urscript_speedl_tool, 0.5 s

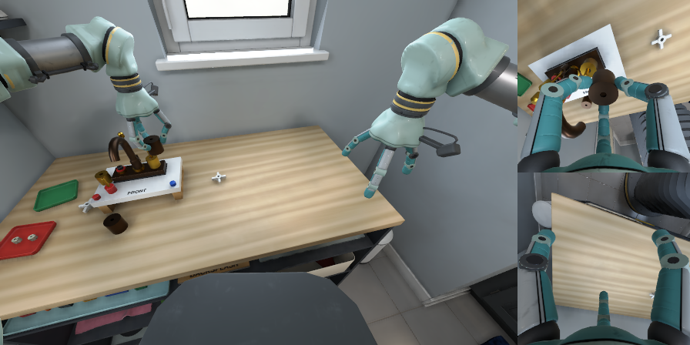R 277 308 333, 0 100 0, -100 0 -1, 142, tips 0 -82 147, 71 41 147, -71 41 147. L -316 316 468, -3 100 -1, 93 3 38, 38, tips 0 26 146, 24 -13 146, -24 -14 146. Base. Camera 510, 0 69 72, 100 0 0

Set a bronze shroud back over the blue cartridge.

speedl(in_tool([0.000, 0.001, 0.000, 0.00, 0.00, 0.00]), a=5) # right
rq_move(0) # right
set_thumb([0.000, 0.000, 0.000]) # right
set_index([0.000, 0.000, 0.000]) # right
set_middle([0.000, 0.000, 0.000]) # right
speedl(in_tool([0.020, -0.024, 0.068, 0.01, 0.00, 0.00]), a=5) # left
rq_move(213) # left
set_thumb([0.000, 0.000, 0.000]) # left
set_index([0.000, 0.000, 0.000]) # left
set_middle([0.000, 0.000, 0.000]) # left
set_base([0.000, 0.000, 0.000])
